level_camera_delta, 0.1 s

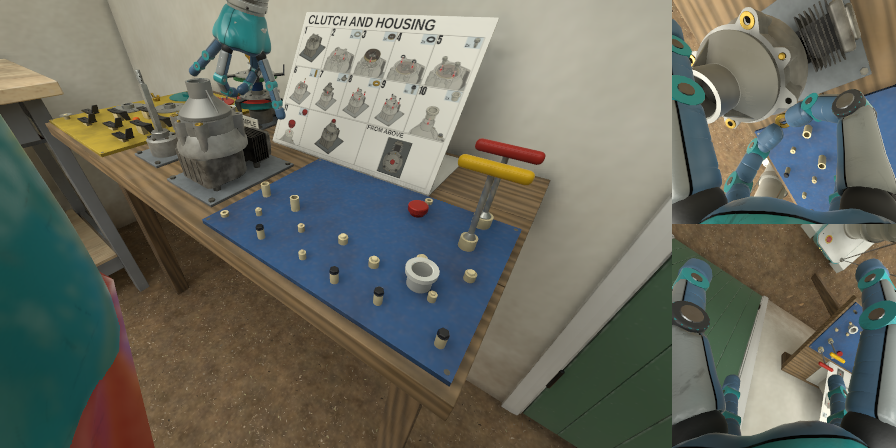R 394 -211 -61, 0 100 0, -68 0 73, 126, tips 0 -73 123, 72 0 123, 0 72 123, -72 0 123. L -170 132 536, -31 95 5, 35 7 93, 8, tips 0 11 111, 88 0 116, 0 -11 111, -86 0 117. Base. Head 47 37. Camera 1090, 0 61 79, 100 0 0

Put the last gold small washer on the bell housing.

R500500500 L500510501500500500492t500497498i501500500m500505497r499500499 B500500500 E500500
